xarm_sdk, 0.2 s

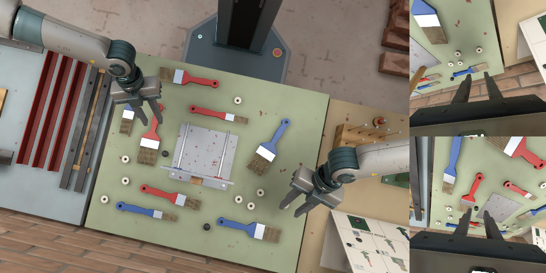R 469 -213 128, 39 27 -88, -31 94 15, 36. L 639 244 138, 52 -19 -83, 28 96 -5, 38. Base. Camera 594 -15 1166, -10 -3 -99, -22 98 -1
right.set_servo_cartesian([469.4, -213.1, 127.9, 170.5, 26.9, -166.1])
right.set_gripper_position(238)
left.set_servo_cartesian([639.2, 244.1, 138.1, -176.8, 33.9, 165.4])
left.set_gripper_position(253)
base.move(0.0, 0.0, 0.0)

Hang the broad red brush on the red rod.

right.set_servo_cartesian([458.0, -221.2, 81.8, 177.5, 11.9, -177.5])
left.set_servo_cartesian([644.6, 257.8, 86.4, -179.2, 16.7, 176.9])
